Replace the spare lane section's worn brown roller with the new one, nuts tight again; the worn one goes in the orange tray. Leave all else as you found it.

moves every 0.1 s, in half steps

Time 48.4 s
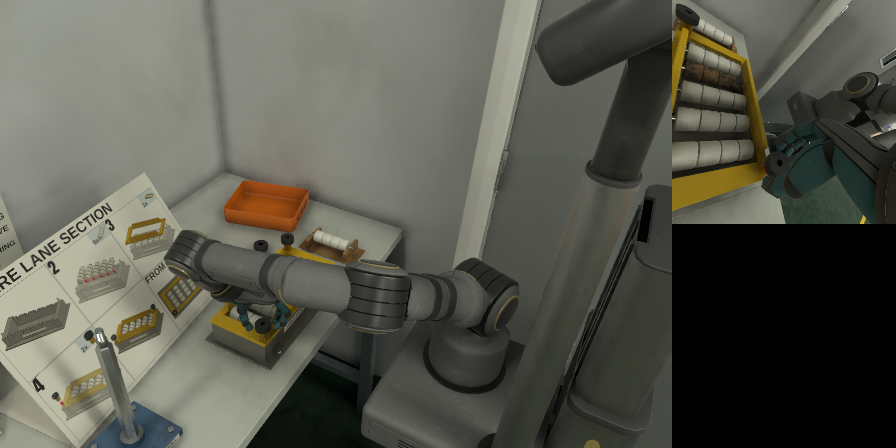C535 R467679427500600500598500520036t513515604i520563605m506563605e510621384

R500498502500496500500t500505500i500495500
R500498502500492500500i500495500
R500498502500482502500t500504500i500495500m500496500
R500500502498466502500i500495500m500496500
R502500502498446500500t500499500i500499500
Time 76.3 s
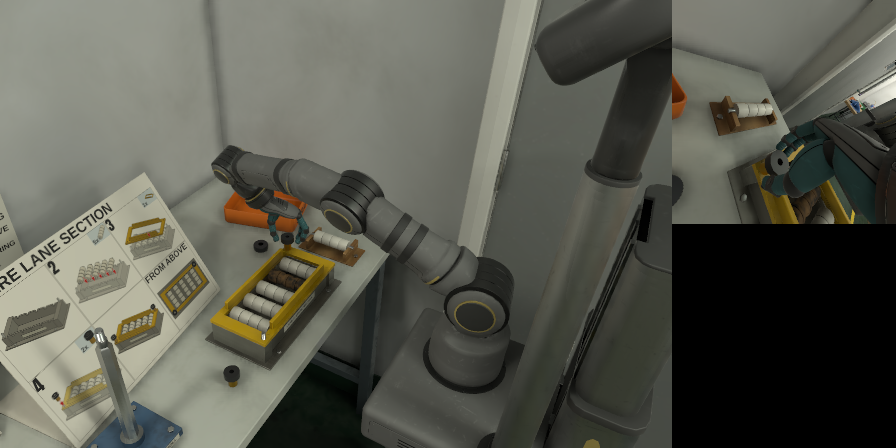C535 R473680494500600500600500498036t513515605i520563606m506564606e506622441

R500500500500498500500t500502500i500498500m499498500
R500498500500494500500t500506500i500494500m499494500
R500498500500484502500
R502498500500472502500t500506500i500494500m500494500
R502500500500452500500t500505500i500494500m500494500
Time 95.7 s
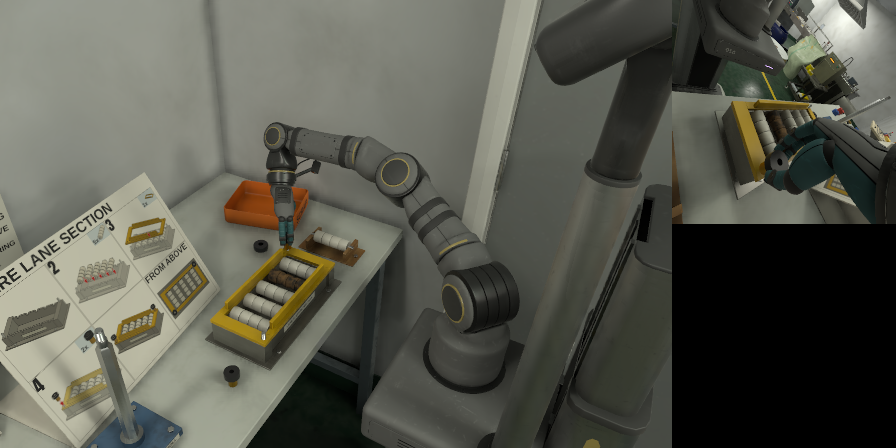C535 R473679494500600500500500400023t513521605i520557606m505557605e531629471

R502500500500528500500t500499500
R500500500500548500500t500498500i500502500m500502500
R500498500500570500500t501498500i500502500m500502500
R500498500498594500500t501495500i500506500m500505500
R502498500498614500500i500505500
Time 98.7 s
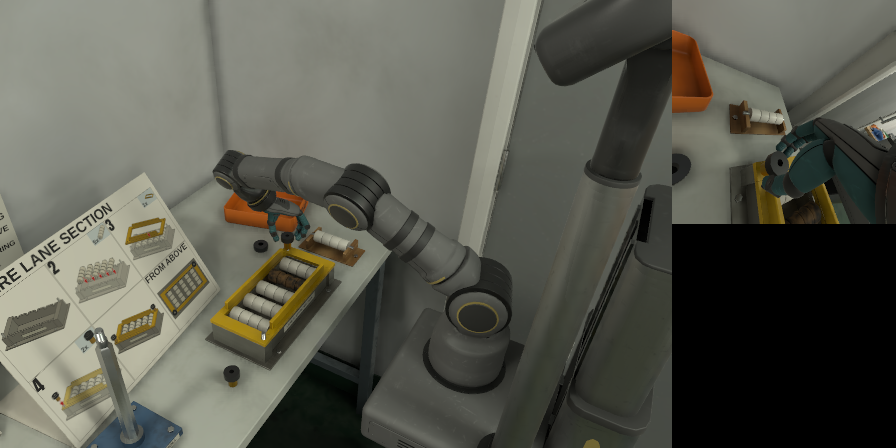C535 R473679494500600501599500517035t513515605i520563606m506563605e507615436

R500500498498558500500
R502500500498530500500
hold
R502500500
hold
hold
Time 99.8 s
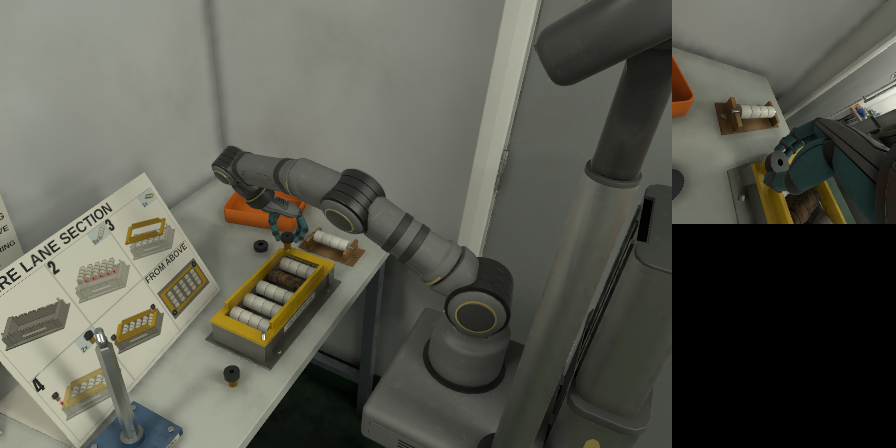C535 R474679494500600500600500508025t513520605i520558606m505558605e506620439

R500498500500432500500t500503499i500497499m500499500
R500498502500406500500t500510497i499494498m500496498
R500498502502386500500t501516495i499490497m500492497
R500498500502374500500t502518494i499489497m500491496
R500498500502370500500t502518494i499489497
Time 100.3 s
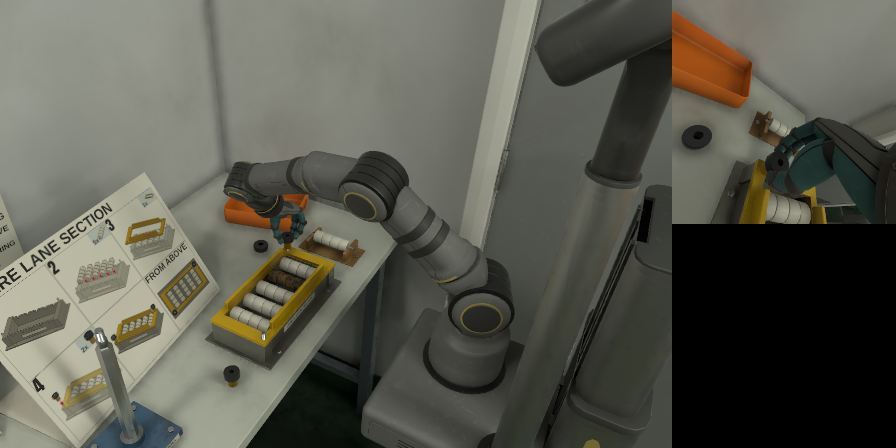C535 R474679494500600500570500572022t512522604i520556605m506557605e513606428

R500498500500370500500
R500498500500370500500
R500498500500370500500t502519495m499492498
R500498500500370500500
R500498500498380502500
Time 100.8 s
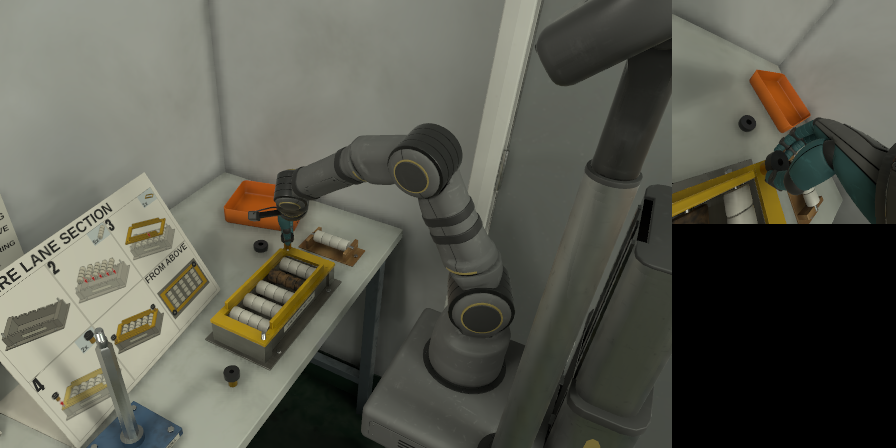C535 R474679494501600500483500599022t512522604i520557605m505556605e530592425

R500498500498392502500
R500500500498404502500
R500500500500414502500
R500500502500420500500
R500500502500424500500
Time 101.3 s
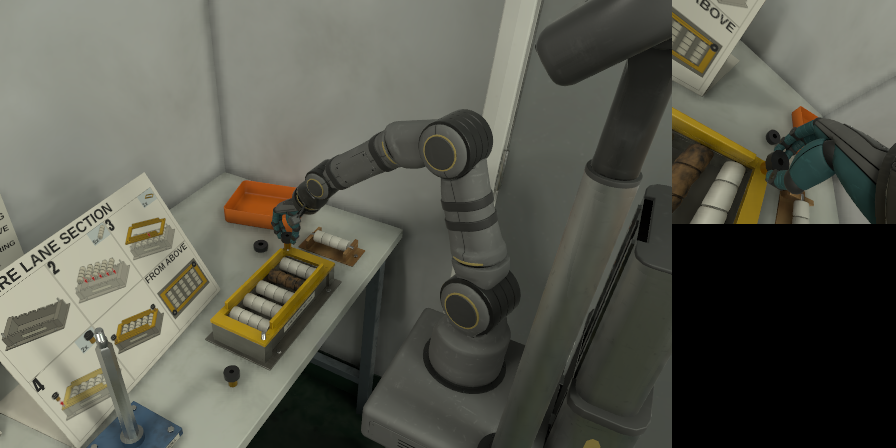C535 R474679494501600501425501566022t512523604i520557605m505557605e542590433

R500500502498418500500
R498500500498406502500e565530596
R498498502495392503500
R498496502495380503500
R498496502495372503500
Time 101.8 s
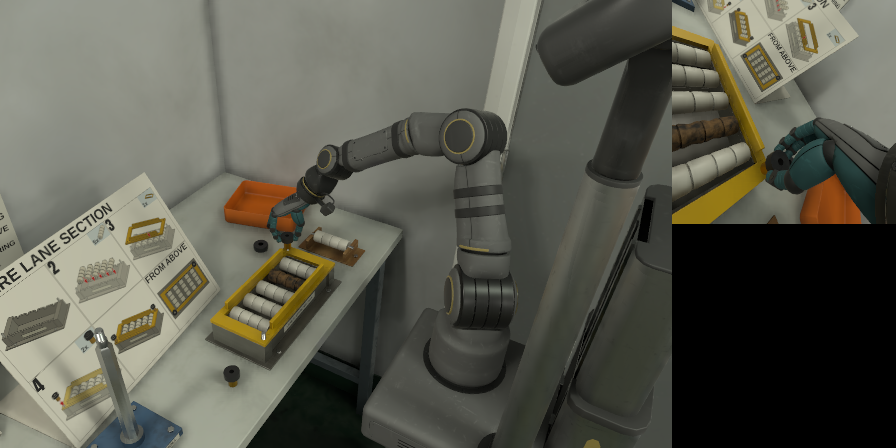C535 R474679494502600502400502500022t512523604i520557605m505557605e554596451

R498498502495370503500t504517495m500492497
R500498502496368501500
R500498502496370501500
R500500502496370499500
R500500500498370500500
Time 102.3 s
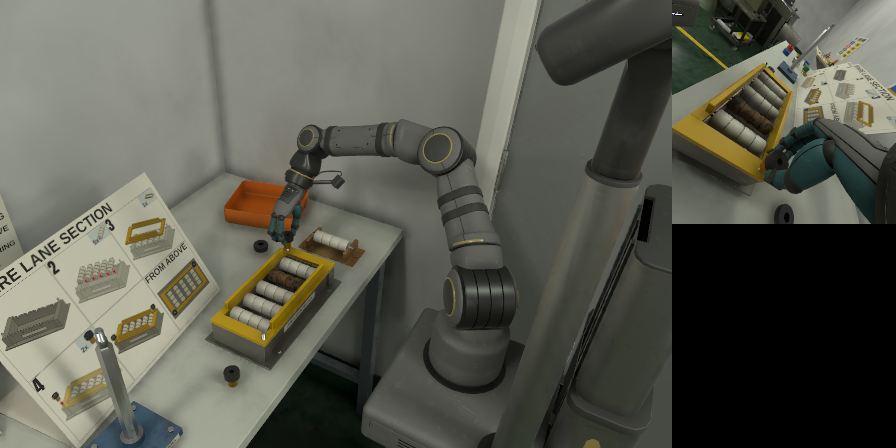C535 R473679494499600501442501419022t514522605i520557605m505556605e549614470

R500502500498376498500
R502500498498392498500t501518494
R502498498498420498500
R502488498498454498500
R500482500
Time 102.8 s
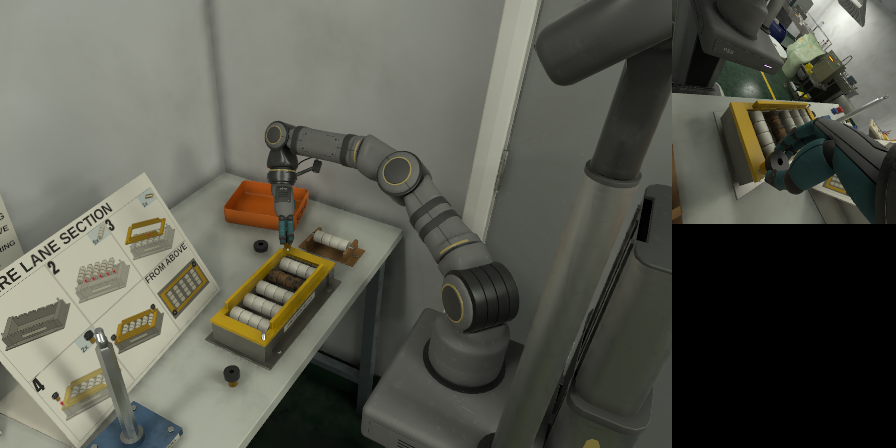C535 R474678494499600500501500400022t513522604i520557605m505556605e532628471

R500476500
R500478500
R500484500
hold
R500496500
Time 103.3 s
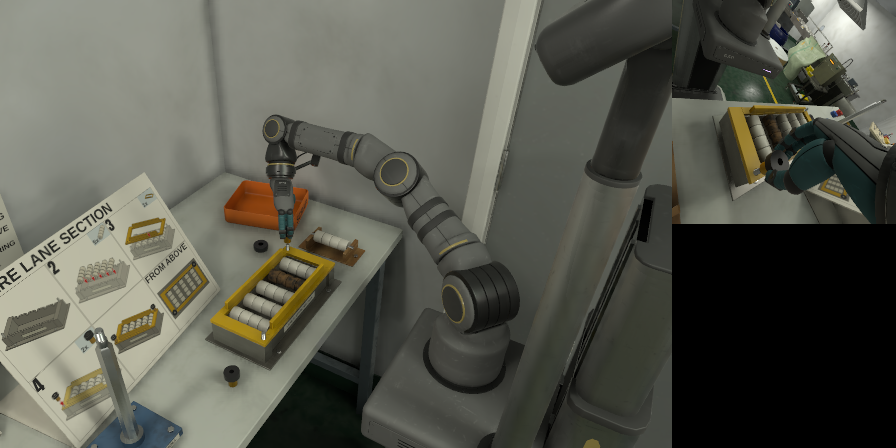C535 R473675494500600500502500400022t513522604i520557605m505556605e530628471

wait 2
R484494498500516500500
R464488497500536500500
R440488494500566500500
R426492492500586500500
R421498489500602502500
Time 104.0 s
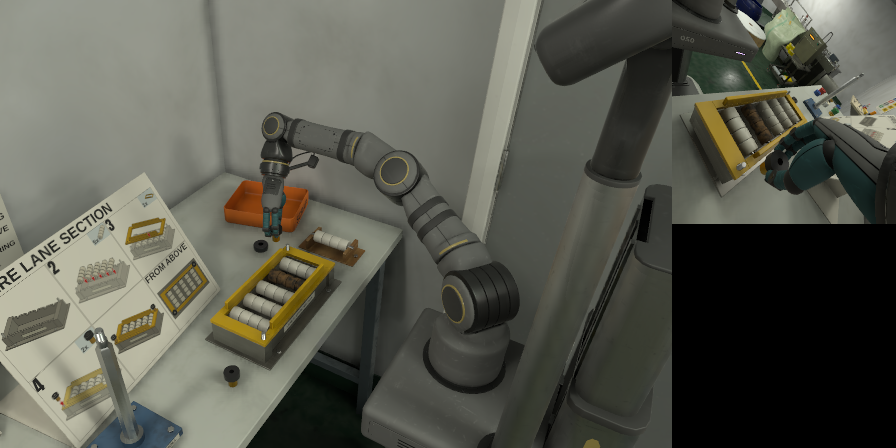C535 R466673493501600500472501404022t513522604i520557605m505556605e530626470

R423504489500608502500
R430520492500610502500
R440538494500610502500
R458562496500606502500
R478578497500598502500
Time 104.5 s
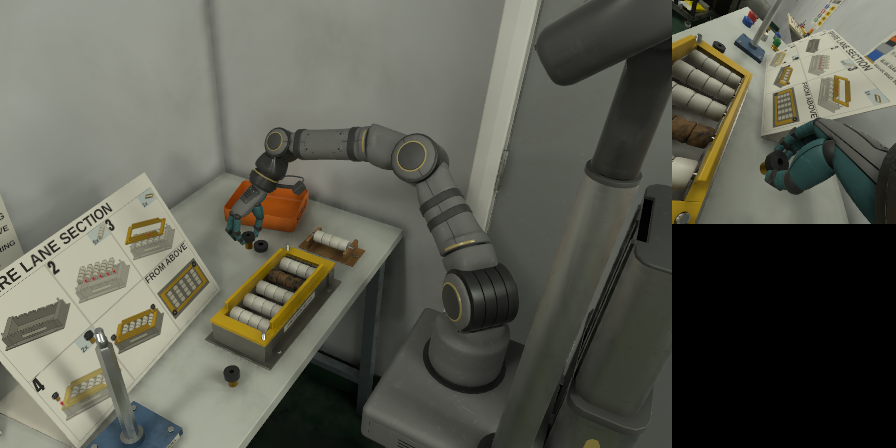C535 R451679491501600500413501450022t513522604i520557605m505556605e538615467

R494584499500572502500
R500578500500544502500
R502562502
R500546500
R502526500
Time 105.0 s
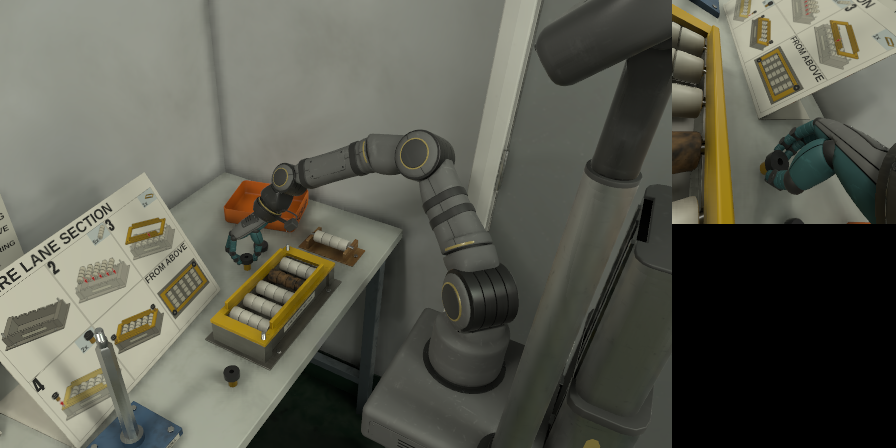C535 R450693491500600499402500482022t513522604i520557605m505556605e539614467

hold
R500502500502500500500
hold
hold
hold
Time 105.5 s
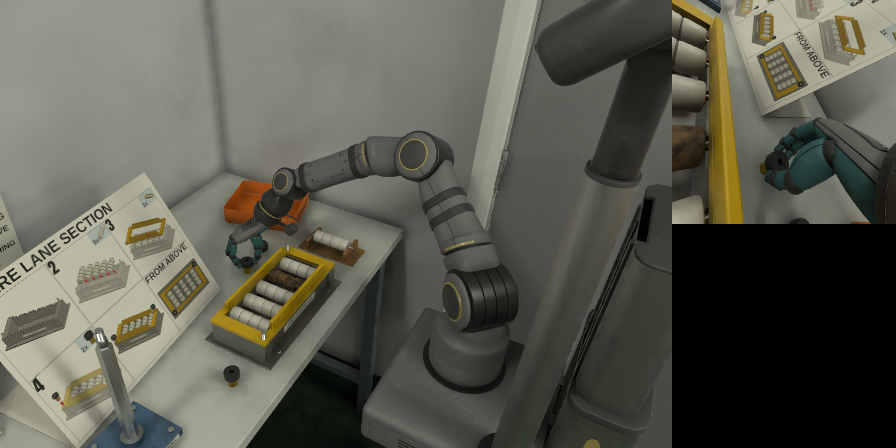C535 R450695491500600500402500482022t513522604i520557605m505556605e539614467

Rt501509498i499494499m500496499
Rt499500500i500499500m500499500
R500498500t500499500i500501500m500501500
Rt500499500i500502500m500502500
Rt500499500i500503500m500503500
Rt500498500i500503500m500503500
hold
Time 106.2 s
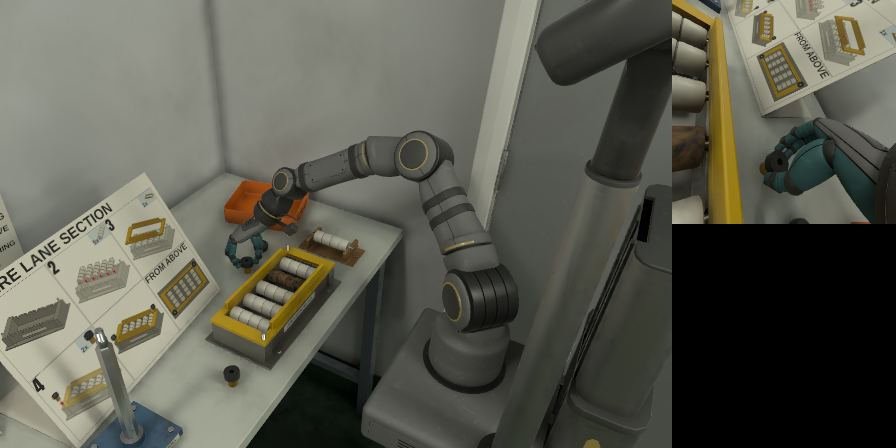C535 R450695491500600500402500482028t512519605i520560606m505559605e539614467

Rm500501500
R500498500
R500496500
R500482500
R500458500
R503430496498512498500
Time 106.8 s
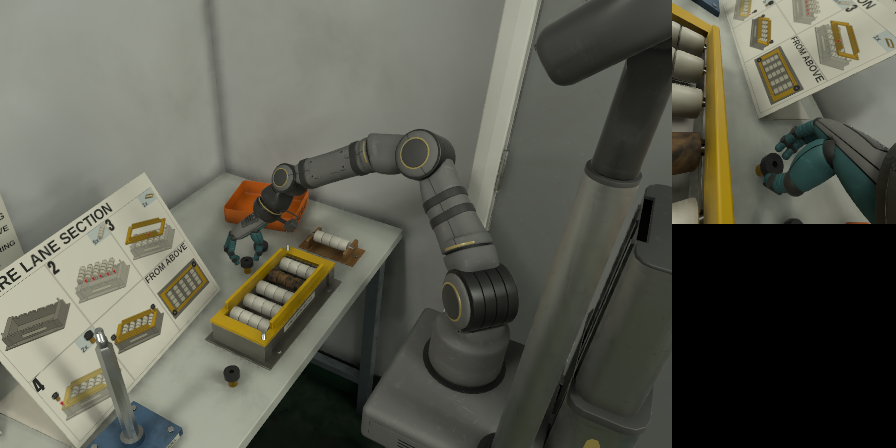C535 R450689491500600500402500482030t512518605i520561606m505560605e539611465

R506404489499532496500
R511404463497554493500
R520422430499572492500
R530452405497580492500
R535476398499576492500
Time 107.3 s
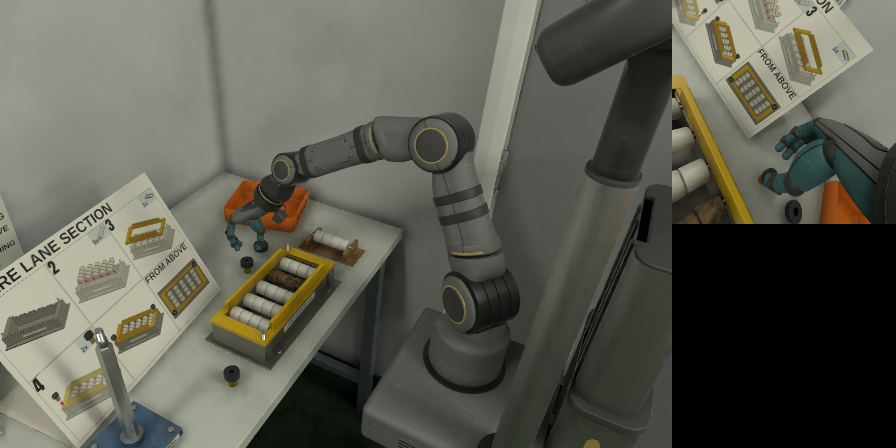C535 R454676479505600498403505524030t512518605i520561606m505560605e540596447

R531488407499562496500
R525494427501544496500
R517496450500526498500
hold
hold
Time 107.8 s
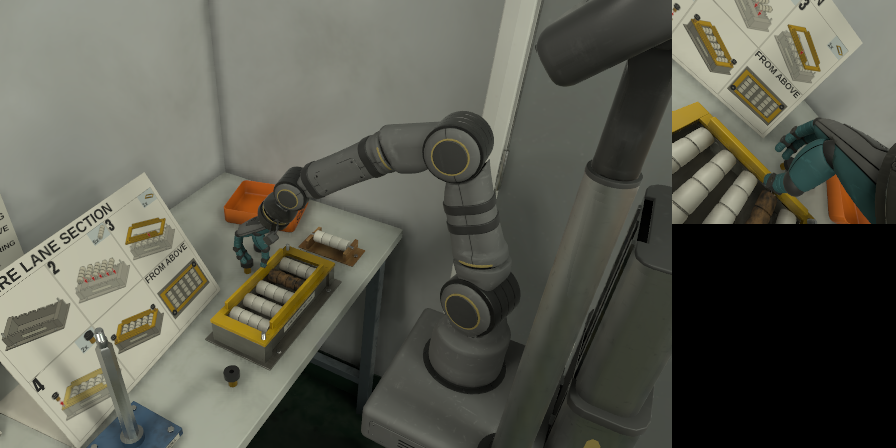C535 R459675467505600497412506548030t512518605i520561606m505560605e543589429

hold
hold
R500500500
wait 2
R500524500t500506500i500494500m500495500
R500546502
R500560502i500494500m500495500
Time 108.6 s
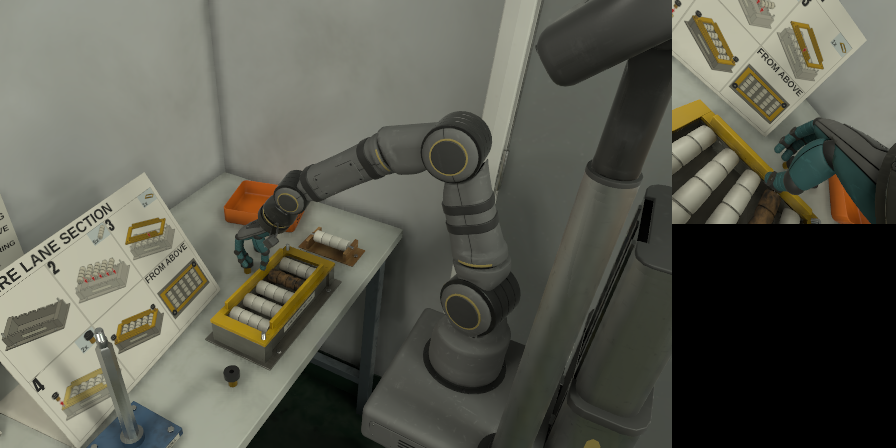C535 R459678466506600497412507548023t512522605i520557606m505557605e541589430

R500552502t501505499i499497499m500498499
R500534500t500501500i500499500m500499500
hold
hold
hold
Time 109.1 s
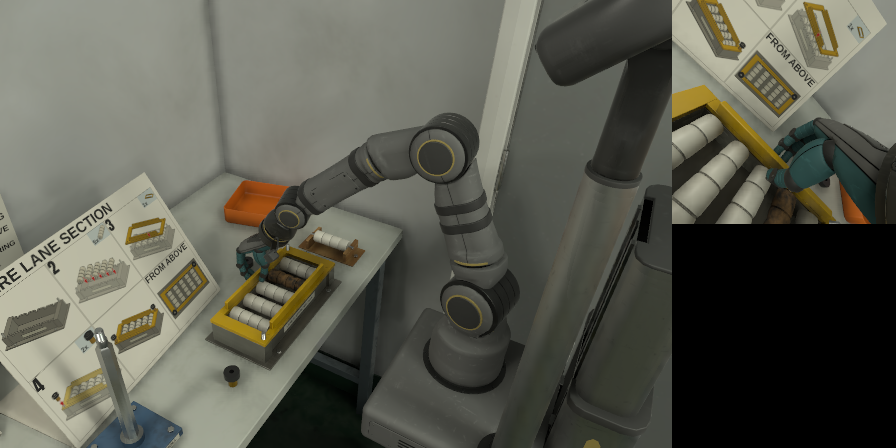C535 R459685466506600497412507548018t513524605i520555606m505555605e538590432

hold
Rt500505500i500494500m500495500
hold
Rt500505500i500493500m500495500
Rt500505500i500493500m500495500
Rt500505500i500496500m500495500
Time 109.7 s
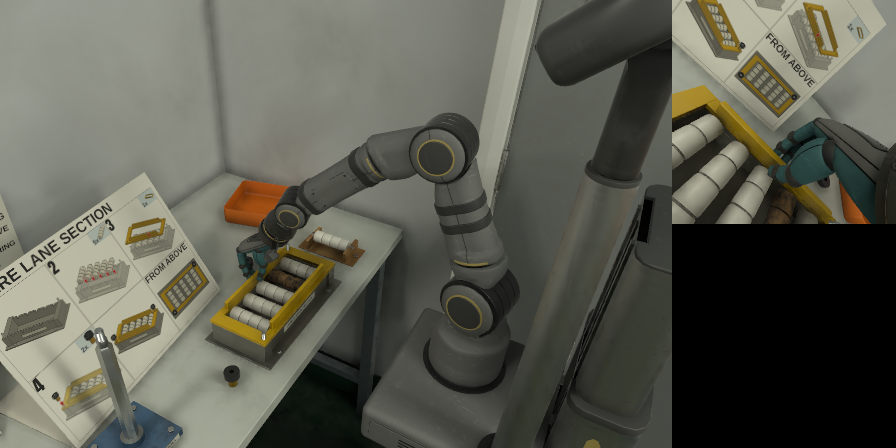C535 R458685467506600497412506548006t513530605i521548607m505549606e538590432

Rt500505500i499499499m500495500
Rt501509497i498492497m500496498
Rt503525487i496484493m499489493
Rt506538475i494477488m499482487
Rt507540472i494476487m499480487
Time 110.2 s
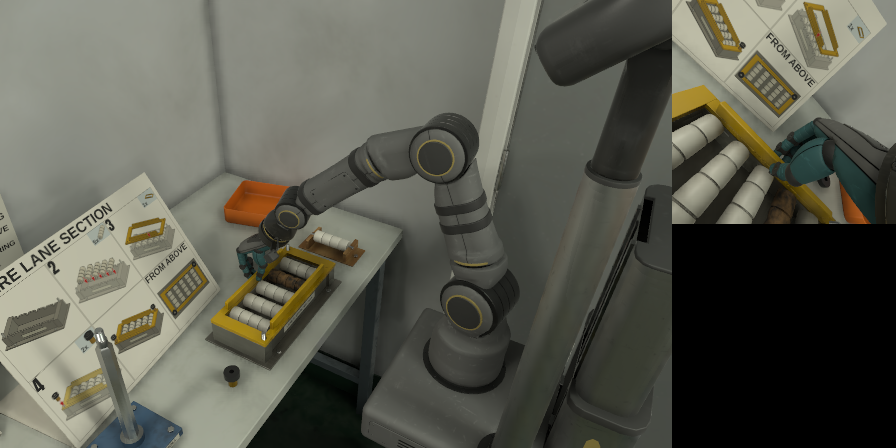C535 R459685466506600497412507548002t513532604i521546606m504546605e538591432

R500498502497500493500i494476487
R498494502492500485500
R497488504490500482500
R498478502
R500470502497500493500
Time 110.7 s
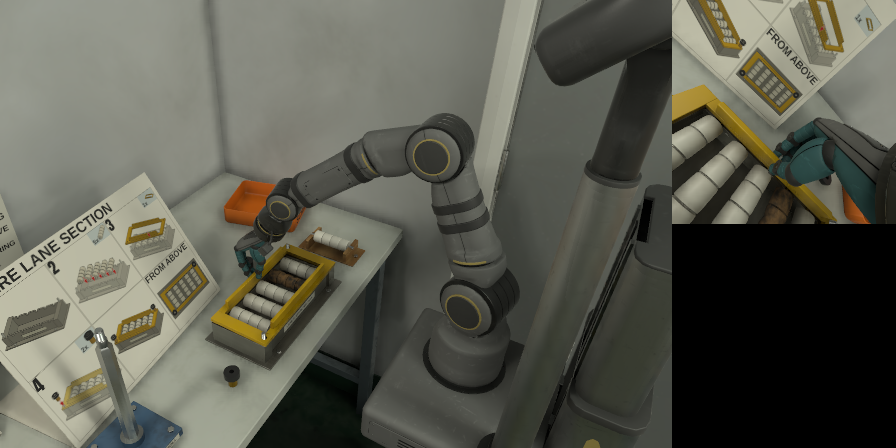C535 R458683467514599493413515547002t513531604i520546606m505546604e537591433

R500466500
R500462500
R500456502
R500460502
hold
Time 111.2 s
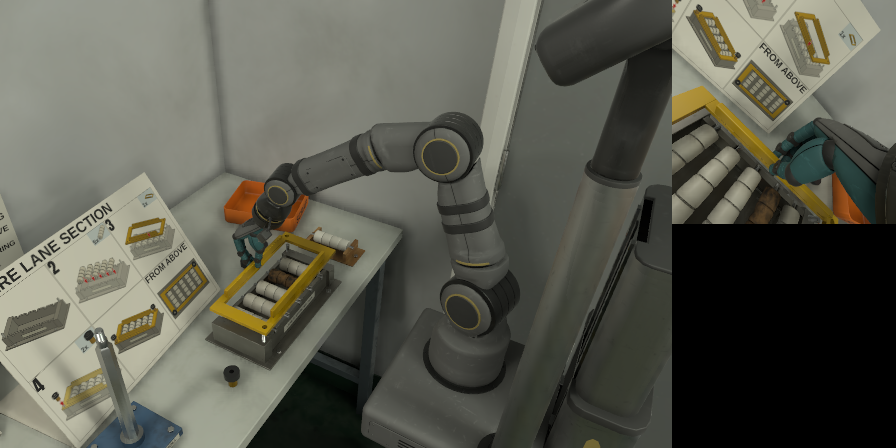C535 R458675467514599493413516547002t513531604i520545606m505546604e540590431

Rt506541472i494477488m499482489
hold
R500496500
hold
R502496502498502498500
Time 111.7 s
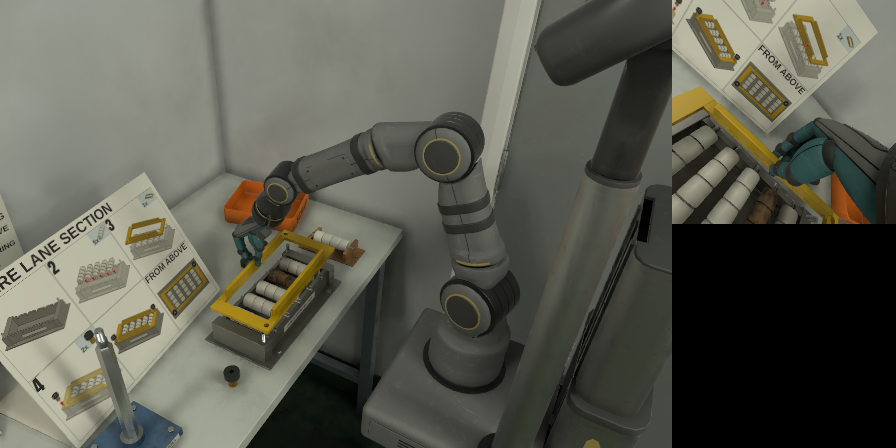C535 R458675467514599493413516547002t513531604i520545606m505546604e540590431

R514488516498508498500
R532480533500518500500
R555478556502534502500
R574486573502548502500
R583494583502558502500
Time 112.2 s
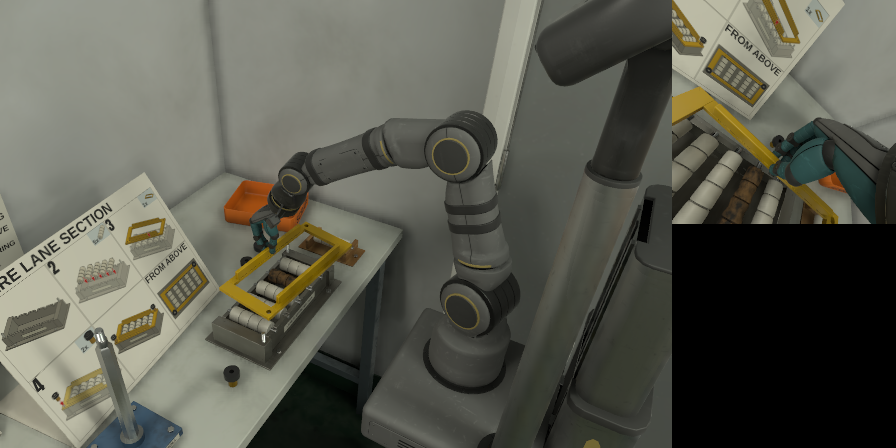C535 R467672476511599491424514564002t512531604i520545606m505546604e543588429

R583498584502564502500
R578498580502566502500
R574498577502568500500
R572496575500570500500
R570498573500570500500
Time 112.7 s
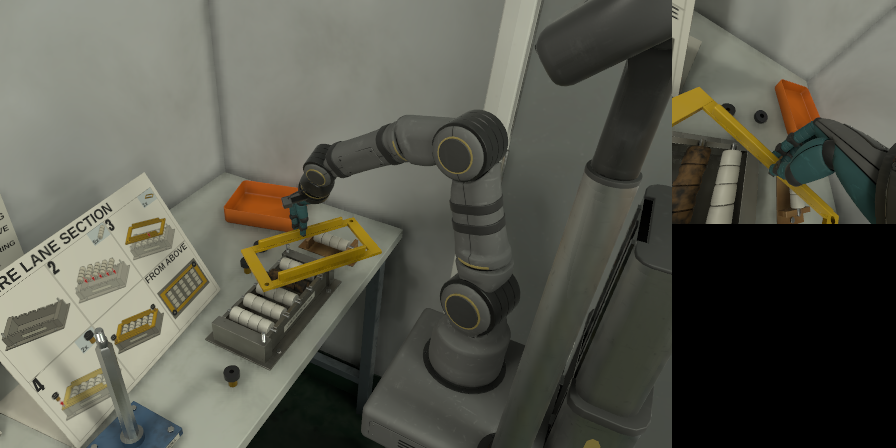C535 R483672492504599488462513592002t512531604i520545606m505546604e546587428

R569498572498568502500
R569498572496568501500
R570498573496568501500
R574498575494568499500
R580498580494568499500
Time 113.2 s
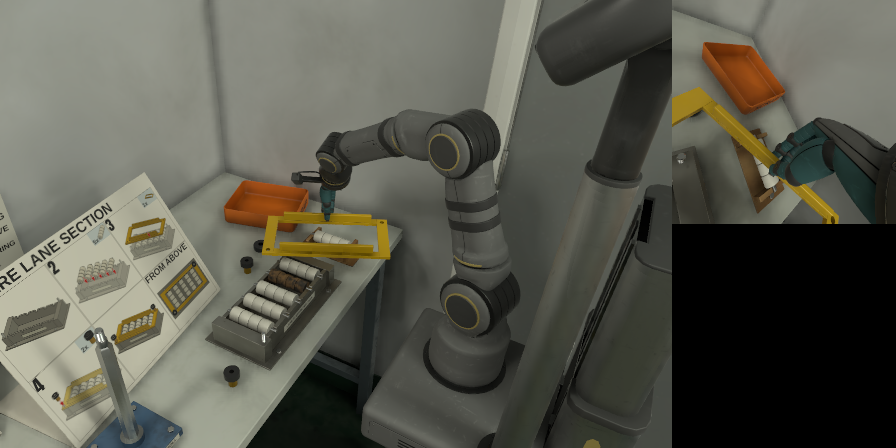C535 R497672507496599486510515598002t512531604i520545606m505546604e545589432

R581500582492566499500
R576518577492560499500e484522552
R563538566492550499500
R542552544494536499500
R521554521
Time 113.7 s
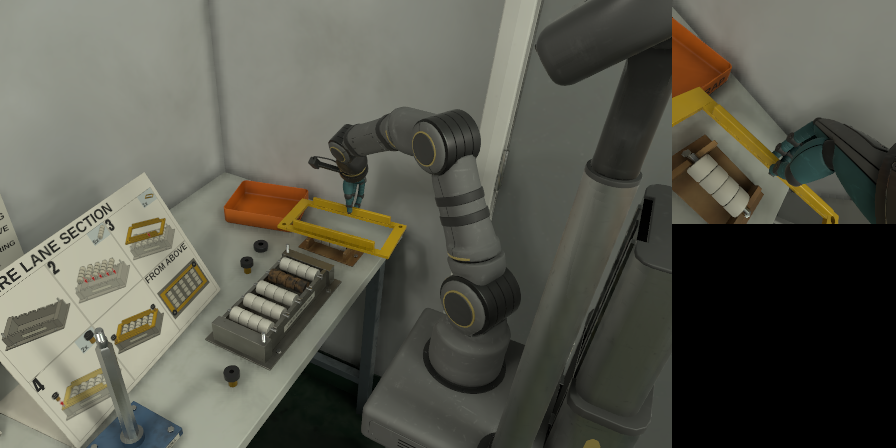C535 R511678521491598483546519587002t512531604i520545606m505546604e541593442

R507538505
R502520500500502500500
R500504500
hold
R500498500498500502500
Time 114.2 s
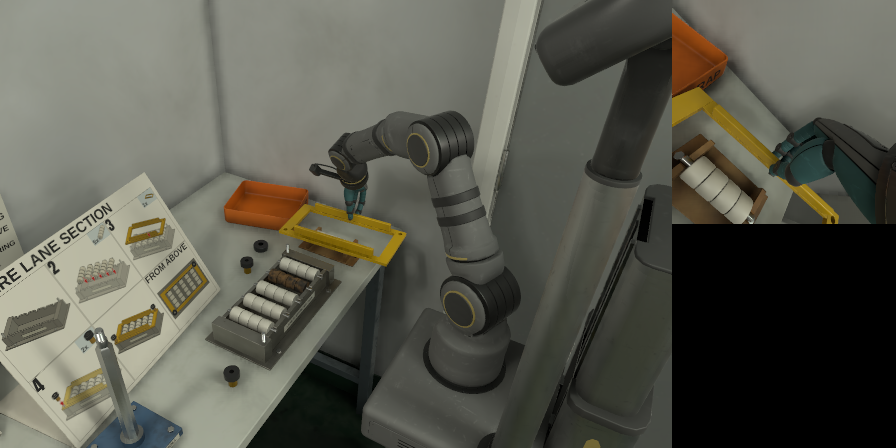C535 R511682521491598484548519586002t512531604i520545606m505546604e539595444

hold
hold
hold
R500522500498504502500
R500546500497508504500
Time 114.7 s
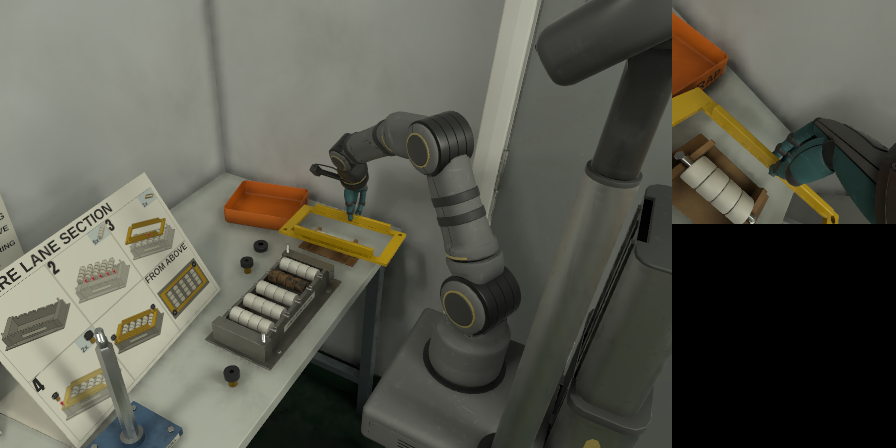C535 R511684521490598483548520585002t512531604i520545606m505546604e539595445

R500568500t507541471i494478488m499483490
R500568500
R500556500
R500540498
R500522500500500500500
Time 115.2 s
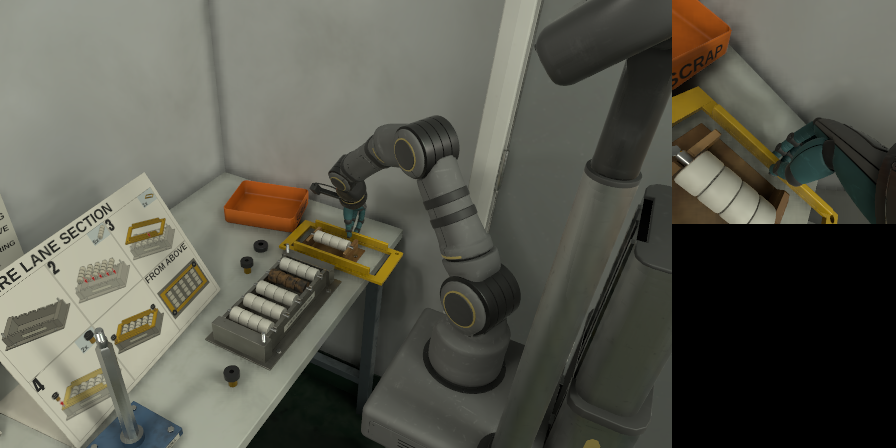C535 R511697521488598483550521584002t512531604i520545606m505546605e535599449

hold
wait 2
R500500500t503524489i497488495m499491495
Rt500501500i500499500m500499500
R500498500t500499500i500501500m500501500
R500492500500500500500t500499500i500502500m501502500
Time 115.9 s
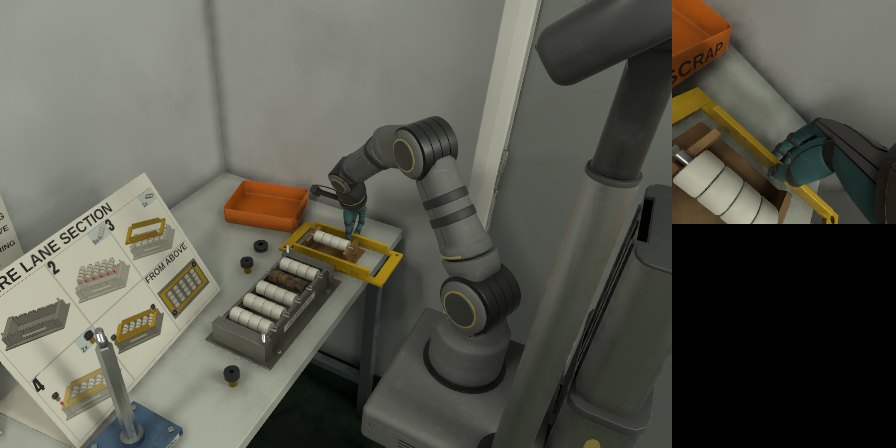C535 R511697521488598483550521584006t512529605i521547606m505547605e534600449

R500470500t500499500i500502500m500502500
R498442498t500498500i500503500m500503500
R493412491504500499500t500493499i499509499m500508500
R483398475507500495500t501489499i499513499m500513500
R463414446511498493500m500510500
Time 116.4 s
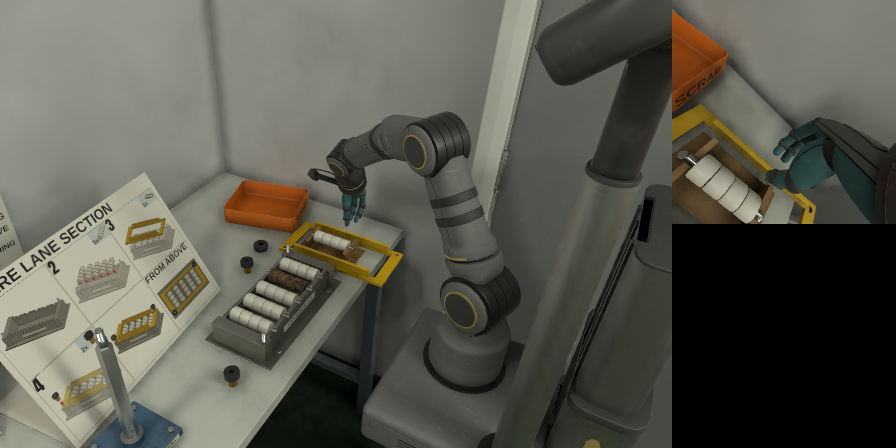C535 R510683519490598486550517585024t513521604i520557605m505558605e537595444

R443444419513498492500t500495500
R426474397514498490500i500502500
R419492388516498488500
R418500383516498488500
R420502384518496488500
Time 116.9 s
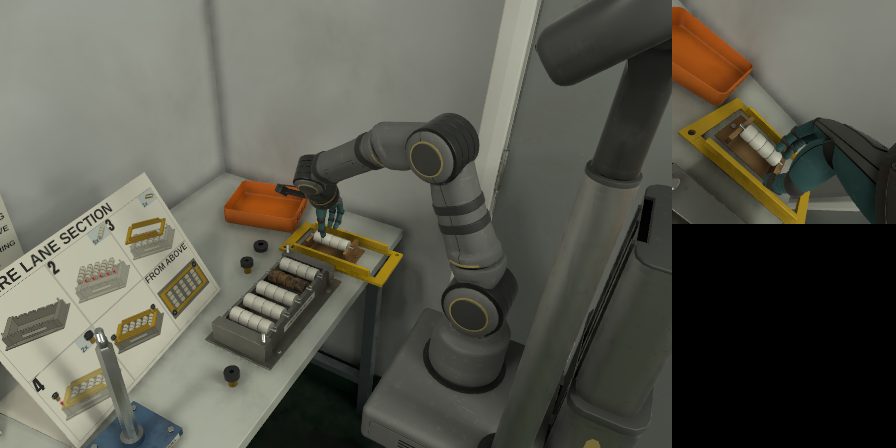C535 R493678495498600498550503587031t512518604i520561605m505561605e536591430

R420502384516496488500
R419502386516496488500
R422504392514498490500e462512482
R429504401511498492500
R446502424507500495500
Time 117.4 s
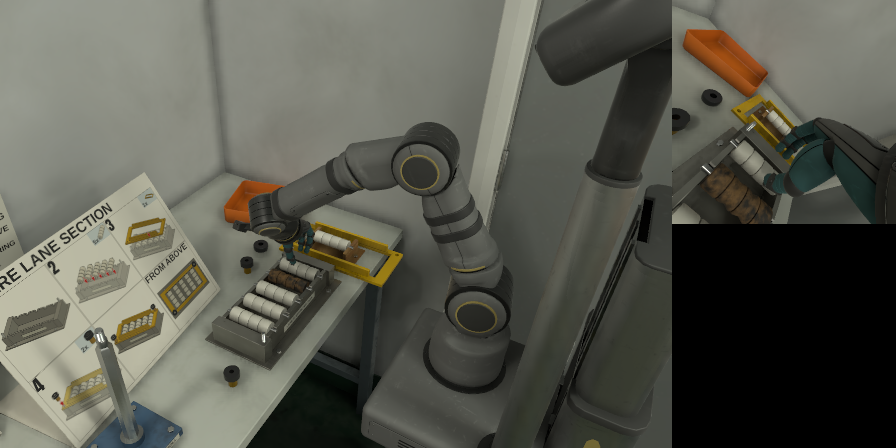C535 R479679475504600508548491587030t512518604i520561605m505561605e531592426

R461502444
R478500471500500498500
R490500486
hold
hold
hold
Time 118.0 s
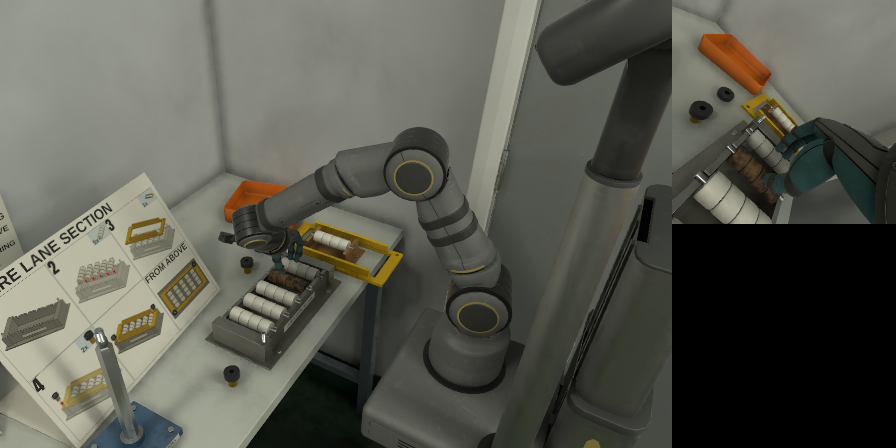C535 R475679470505599509548490587030t512518604i520561605m505561605e527594425

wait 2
R500518502
R500538502
R500550502
R500548502
R502540502
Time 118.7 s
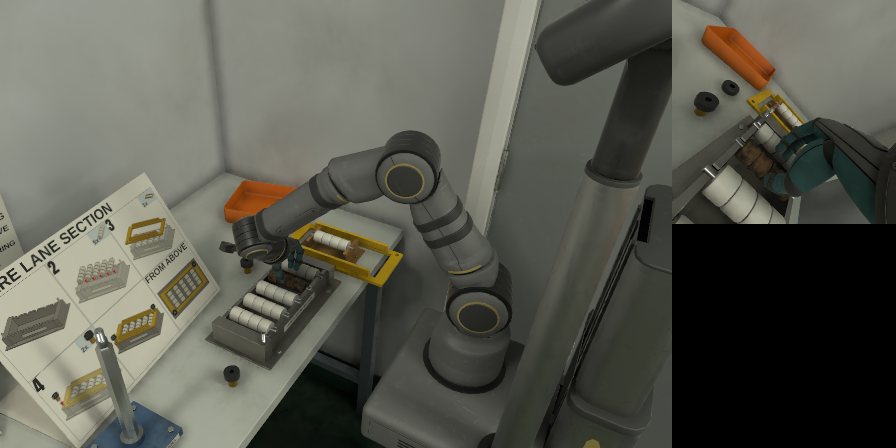C535 R475685470506599509548490587030t512518604i520561605m505561605e524596426

R502534502
R502522500
hold
hold
Rm501500501
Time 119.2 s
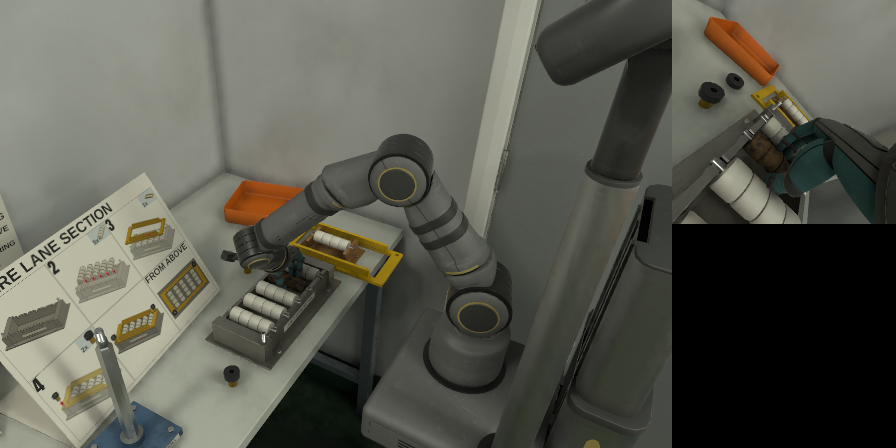C535 R475690470505599509548490587030t513519604i520561605m505560605e522597426

Rt500499500
Rm501501501
hold
Rt500502500i500498500m500497500
Rt500504500i500495500m500494500
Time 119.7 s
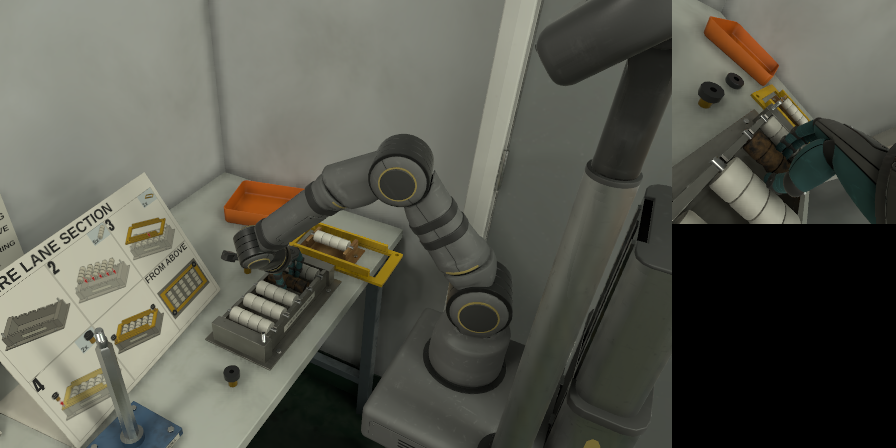C535 R475690470505599509548490587029t513519604i520560605m506560606e522597426

Rm500499500
R500500502t500499500i500498500
Rt501508498i500497499m499495498
Rt502517495i499493498m499490496
Rt502525492i499489497m499487495
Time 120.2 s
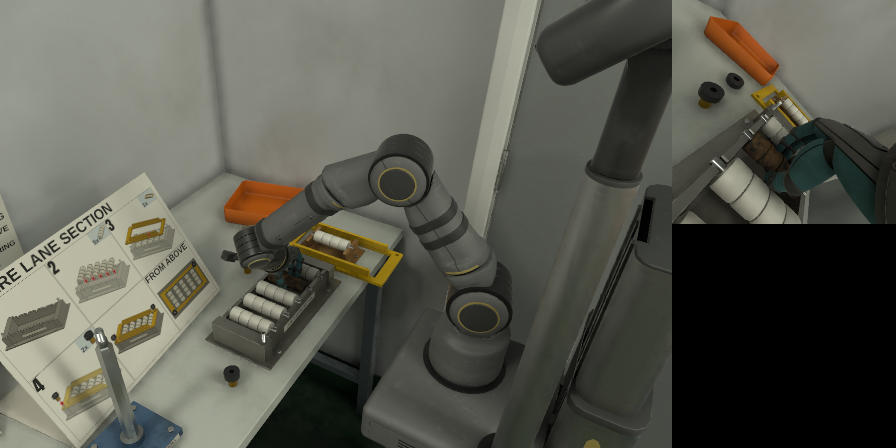C535 R475690470505599509548490587024t513521604i520558605m505558605e522597426

R500488502t502523492
R500474502i499489497m500487496
R500458502m500487495
R500450502502498502500
R498436516502494500500
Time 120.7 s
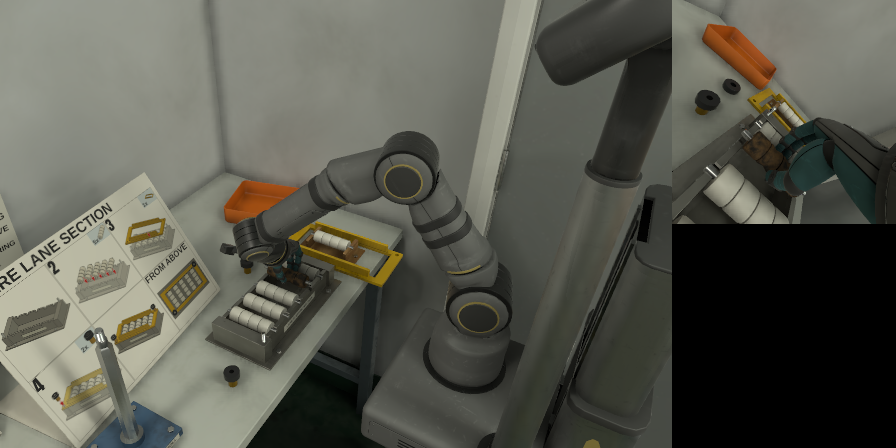C535 R475685470505599509548490587023t513522604i520558605m506558606e525595426

R493428537504488501500
R483442578506480501500
R474466613510472503500
R468488639512464502500
R466498651514460502500
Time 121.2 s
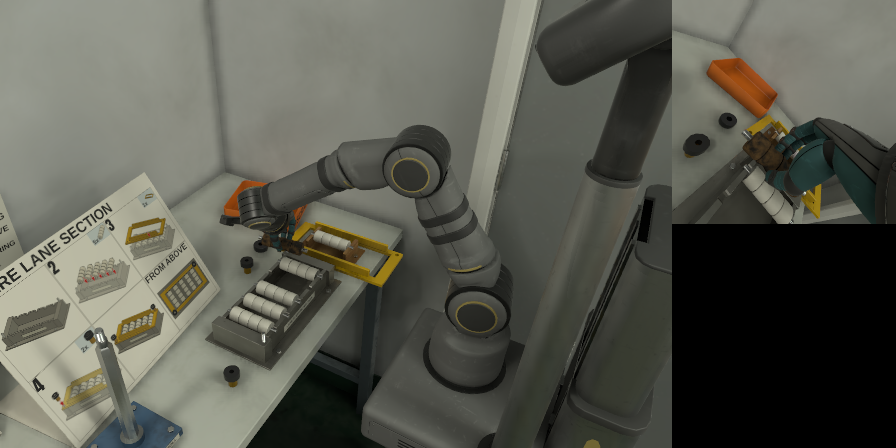C535 R471675486502599514534486593023t513522604i520557605m506557605e527594428

R468500653516456500500
R468502655518454501500
R466502655518452501500
R466502655518452501500
R466502653518454499500
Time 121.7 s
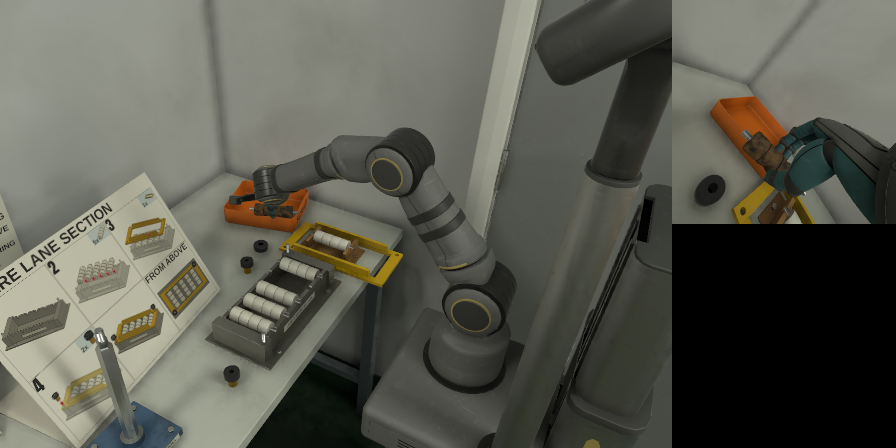C535 R464675518497597525504475597023t513522604i520557605m506557605e523601438

R466502653518456499500
R467506649518462499500
R468510641516468498500
R477524608512476498500
R486536571510482499500
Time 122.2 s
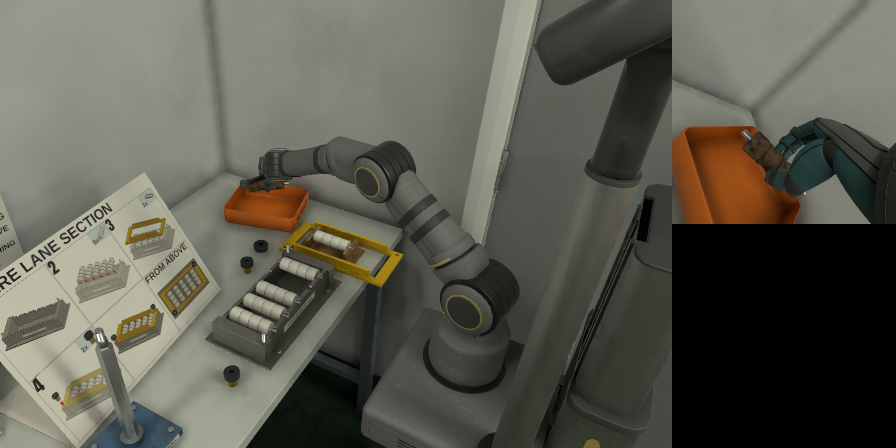C535 R457677548492594534478465591023t513522604i520557605m506557605e519615454

R493534535
hold
hold
hold
hold
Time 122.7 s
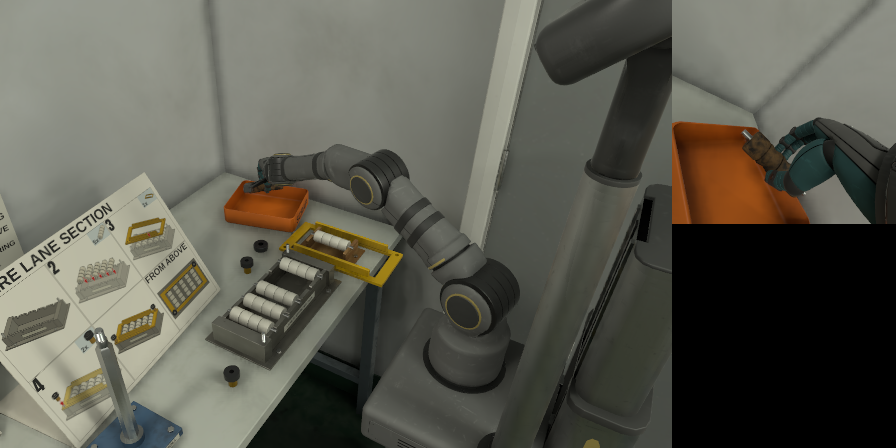C535 R456681552490593536474462589023t513522604i520557605m506557605e518620457

R499526494e496508501
R500550488
R500572488
R499574492
R501562496
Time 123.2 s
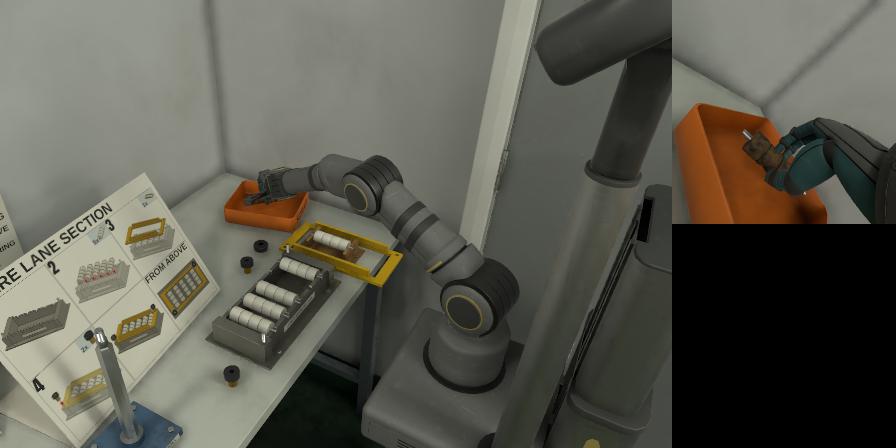C535 R456691551489593536474462589023t513522604i520557605m506557605e515623456

R500546498
R500524500
R502510500t503523492
hold
hold
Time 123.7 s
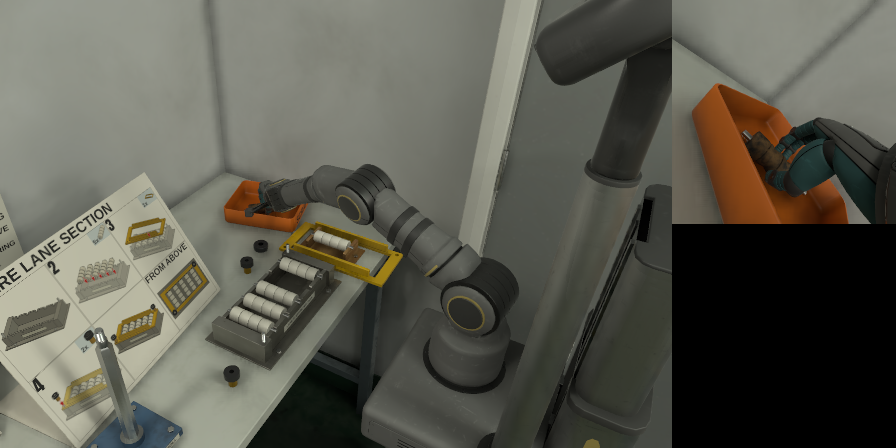C535 R456697550489593536474462589023t513522604i520557605m506557605e512627456

hold
R500500500t501512497i499494499m499493498
Rt499500500i500499500m500499500
R500498500t500499500i500501500m500501500
Rt500499500i500502500m500502500
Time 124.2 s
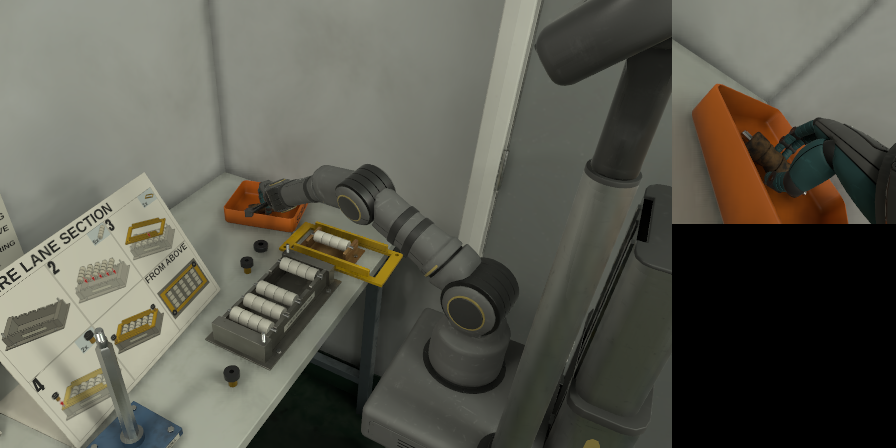C535 R456697550489593536474462589027t513520604i521559605m506559606e512627456

Rt500499500i500502500m500502500
Rt500498500i500503500m500503500
Rt500492500i500507500m500506500
Rt500493500i500505500
Rt500495500
